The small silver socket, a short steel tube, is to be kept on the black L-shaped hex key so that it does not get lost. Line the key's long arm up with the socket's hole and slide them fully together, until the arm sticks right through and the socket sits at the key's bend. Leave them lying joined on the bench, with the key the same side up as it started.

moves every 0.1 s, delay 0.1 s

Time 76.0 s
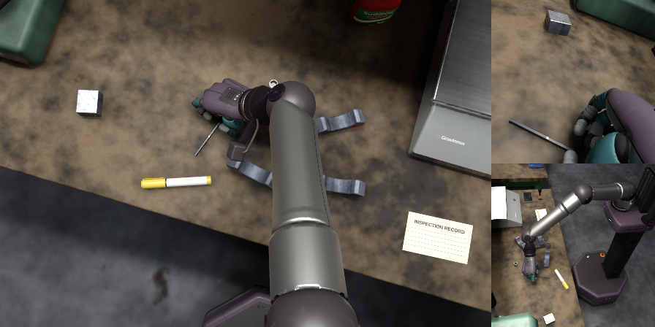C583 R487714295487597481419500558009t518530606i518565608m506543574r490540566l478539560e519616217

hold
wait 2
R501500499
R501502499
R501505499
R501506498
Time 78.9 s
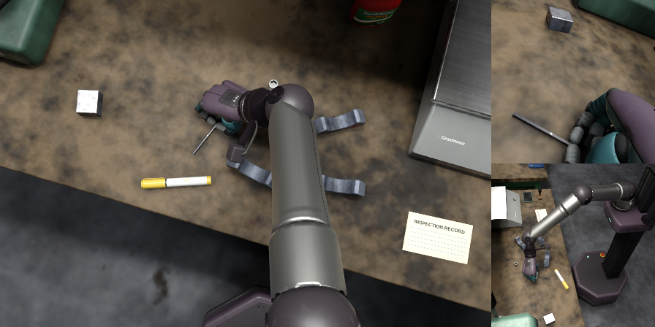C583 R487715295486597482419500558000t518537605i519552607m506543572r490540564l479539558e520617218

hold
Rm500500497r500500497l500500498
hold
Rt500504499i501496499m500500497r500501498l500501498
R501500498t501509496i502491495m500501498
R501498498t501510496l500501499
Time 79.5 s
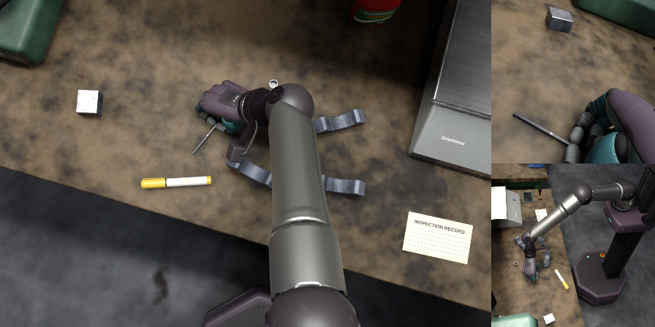C583 R487715295486597482419500558000t518537605i519552607m506544567r490540559l479540554e520617218

R503494499501500499500t501511495i502490494r500501499
R505489500502501497500t501511494
R509483503505502494500t501512494i502489493m500500499
R512480505507504492500t501508495i502491494m500500498r499501499l500501499
R515479508510505488500t500507496i501492495r499501498
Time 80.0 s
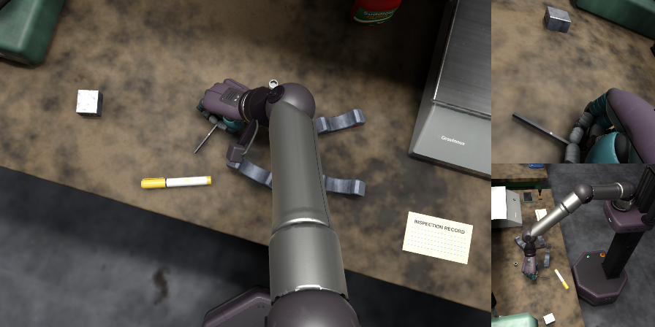C583 R489712296490598485420501559000t518538606i520552608m506544566r490541558l479540553e519611216

R519479510512506486500m500501498l500501498
R521479511514506484500r500501498
R523480512515507483500t501508495
R523480512515507482500t503509495
R523480512515507482500t503511494i497492495
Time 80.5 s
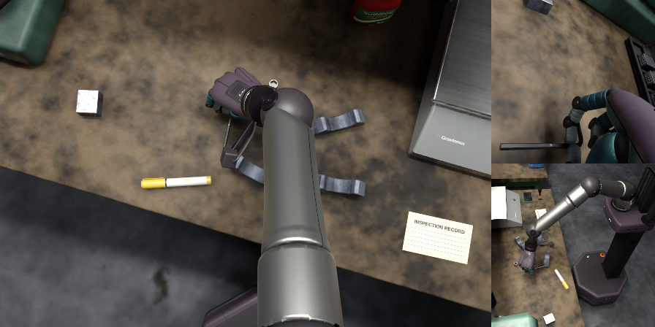C583 R497705301508600501425505566000t516537606i524550607m506545563r490543556l478542551e515601212

R522480512515507482500t503509495i496494495m500500499
R523481513515507483500i498493495
R523481513514507483500t504505497i499496497
R523481513514507483500t504503498i498497498m500499502r500500502l501499502
R523481512515507482500i500497499m500499504r500499503l501499503
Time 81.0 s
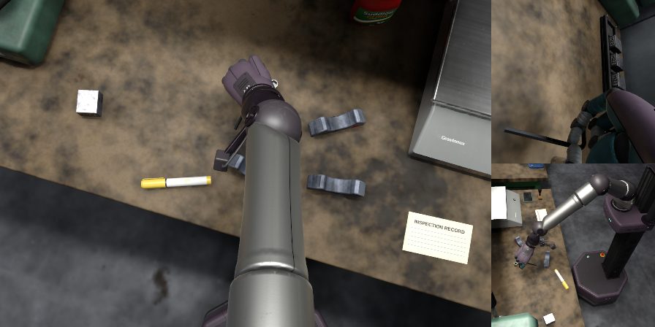C583 R508696308536591521435508576000t516537606i520551608m506545562r490543556l478542551e504595205

R523482513515507482500i500497498m500499504r500499503
R523483513515507482500t501505498i501496498m500499503r500499502
R522485513514506483500i501495497l500500501
R519487511513506485500t501506498r500500501
R516490509511505487500t501508497i501493496m500500501
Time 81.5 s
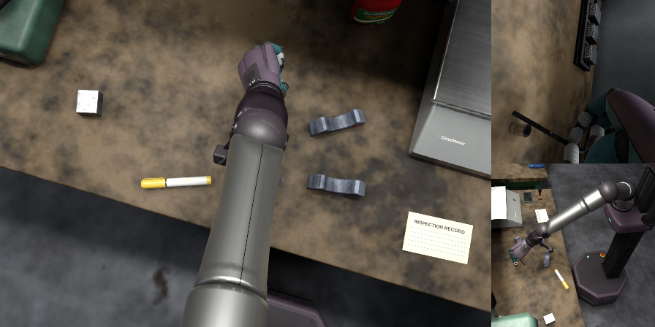C583 R518689314558575532445507583000t519537606i520552608m506544567r490541560l479541554e492598203

R511494506508504491500t500508496
R507497504505502494500t500509495i501492495
R505499501503501497500t501509495i501491494m500501499r500500499l501500499
Rm500500497r500501498l500500498
R502499499501500499500m500500497r500501497
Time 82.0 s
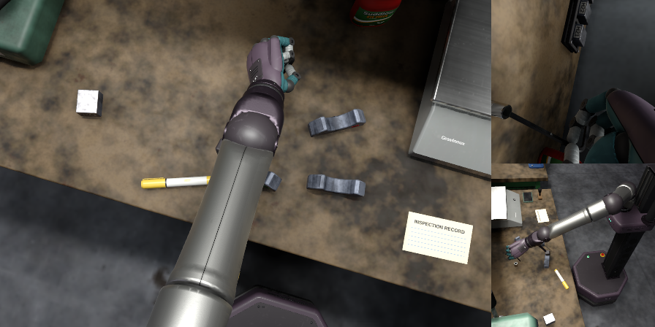C583 R523686317569563537450505586000t518537607i519552608m506544567r490542560l479541554e482606202

Ri502492495m500500497l500501498
hold
hold
Rt501509495m500501499r500501499
hold
R501500498
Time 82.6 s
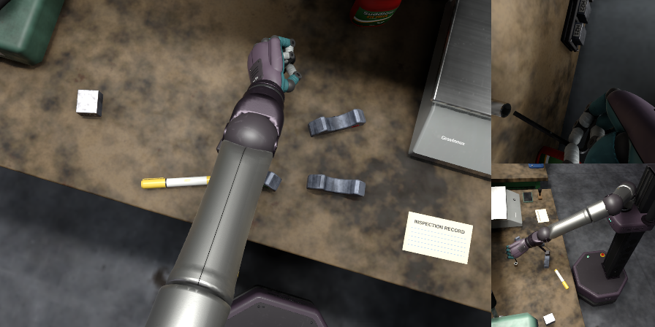C583 R523687317569562537450505586000t519537607i519552608m507545563r490543557l478542551e482606202

hold
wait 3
R501500499
R501502500499500501500
R502503501498500501500
R502504501
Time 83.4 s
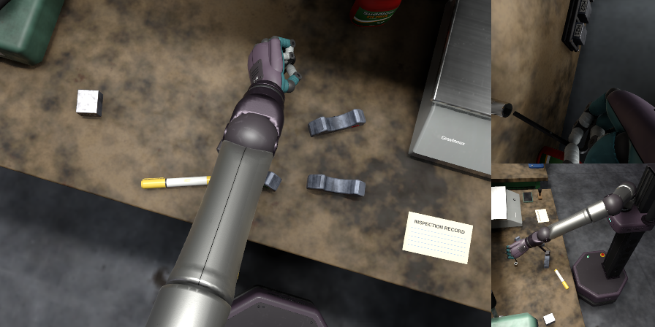C583 R523687317569562537450505586000t519537607i519552608m507545563r490543557l478542551e482607202

R502505501498500500500
R502505501
R502504502
R503504502
R503505502
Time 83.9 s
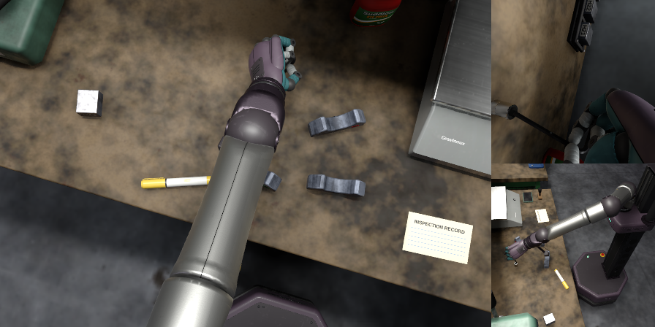C583 R524690319569564535450507586000t519537607i519552608m507545563r490543557l478542551e483609203

R503505501
R502505500
R501505499
R501505499500499501500
R501505499
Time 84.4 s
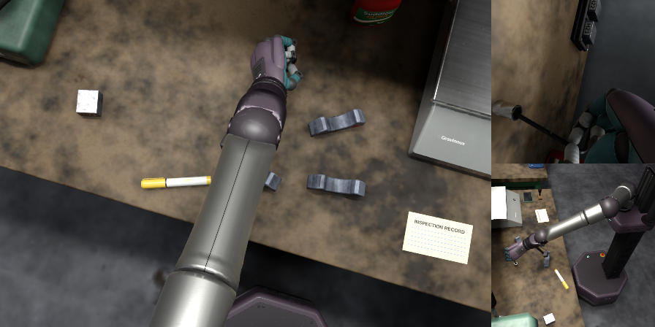C583 R524692319569564535450507586000t519537607i519552608m507545563r490543557l478542551e483611204

R503505499499500502500
R503505499499500502500
R504505500498500503500
R504505500498500504500
R504503500498500505500
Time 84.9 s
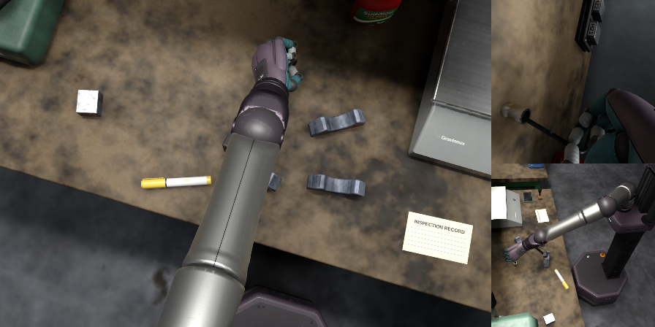C583 R525695320567566535449507586000t519537606i519552608m507545563r490543557l478542551e486611206

R503503500498500505500
R502501500
R502501499499500502500
hold
hold
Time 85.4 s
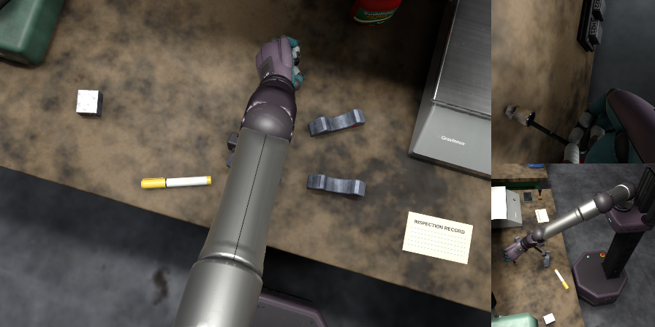C583 R526697320563570533449506586000t519537606i519552608m507545563r490543557l478542551e492609208

hold
hold
Rt500509495l500500499
R501499499500500501500
R503501500498500503500
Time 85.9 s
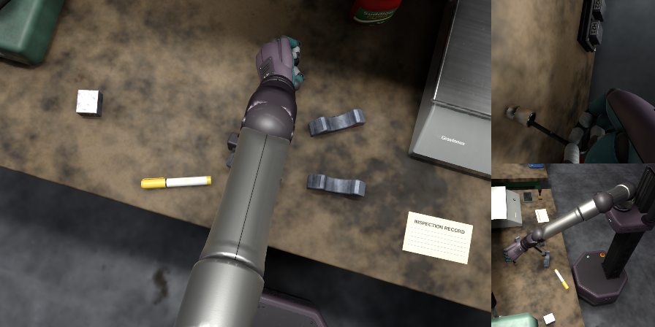C583 R526697320563570532449506586000t518537606i519552608m507545563r490543556l478542551e492609208

R505503501496501507500
R508506501494503512500e519503509
R510507501493505516500e522504510
R511508500492507518500e524507511
R511508500491507519500e527508511
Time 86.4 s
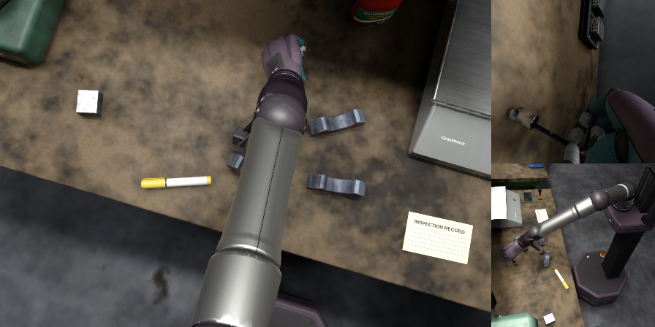C583 R528699321556579526451506587000t518537606i519552608m507545563r490543556l478542551e497609210

R511509500491508520500
R511509499492508520500
R510510498493508521500
R509510498493507521500
R508511497493507521500
